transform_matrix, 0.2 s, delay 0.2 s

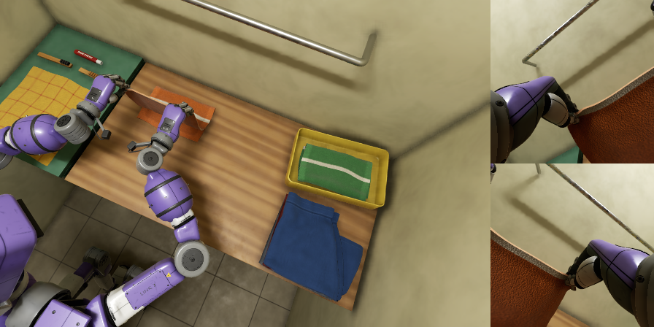R 747 -144 215, 72 0 -69, 69 0 72, 0, tips 16 39 126, 21 50 126, 4 48 126, -13 46 121. L 747 73 217, 72 0 -69, -69 0 -72, 0, tips 14 -36 125, 21 -49 125, 4 -48 126, -13 -47 122. Base. Camera 395 -471 987, 32 8 -94, 39 -92 5
right matrix: -0.001 0.692 0.722 0.747 1.000 0.004 -0.003 -0.144 -0.005 0.722 -0.692 0.215; gripper: 0.000; thumb: 0.016 0.039 0.126; index: 0.021 0.050 0.126; middle: 0.004 0.048 0.126; ring: -0.013 0.046 0.121
left matrix: 0.001 -0.691 0.723 0.747 -1.000 0.000 0.001 0.073 -0.001 -0.723 -0.691 0.217; gripper: 0.000; thumb: 0.014 -0.036 0.125; index: 0.021 -0.049 0.125; middle: 0.004 -0.048 0.126; ring: -0.013 -0.047 0.122
base: 0.000 0.000 0.000

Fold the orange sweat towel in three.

right matrix: 0.000 0.742 0.671 0.712 1.000 -0.001 0.000 -0.144 0.001 0.671 -0.742 0.179; thumb: 0.020 0.082 0.101; index: 0.019 0.027 0.114; middle: 0.005 0.035 0.118
left matrix: 0.001 -0.743 0.670 0.712 -1.000 0.001 0.003 0.073 -0.003 -0.670 -0.743 0.181; thumb: 0.021 -0.079 0.102; index: 0.018 -0.025 0.113; middle: 0.005 -0.035 0.119
